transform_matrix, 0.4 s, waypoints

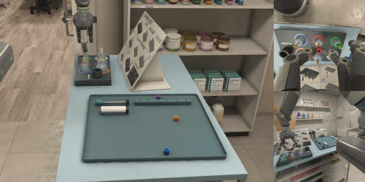R 419 472 130, 1 3 -100, -4 100 3, 12, tips 0 -20 175, 30 95 177, 0 15 177, -30 94 176. Base. Camera 546 -1118 703, 8 88 -46, 100 -7 3
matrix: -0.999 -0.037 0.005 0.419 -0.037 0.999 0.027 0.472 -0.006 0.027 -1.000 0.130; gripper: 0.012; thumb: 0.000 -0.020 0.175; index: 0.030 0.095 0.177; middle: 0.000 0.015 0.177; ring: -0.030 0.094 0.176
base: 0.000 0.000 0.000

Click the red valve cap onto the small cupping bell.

matrix: -0.999 -0.038 0.005 0.419 -0.037 0.999 0.027 0.472 -0.006 0.027 -1.000 0.118; gripper: 0.000; thumb: 0.000 -0.006 0.170; middle: 0.000 -0.007 0.167; ring: -0.030 0.095 0.176
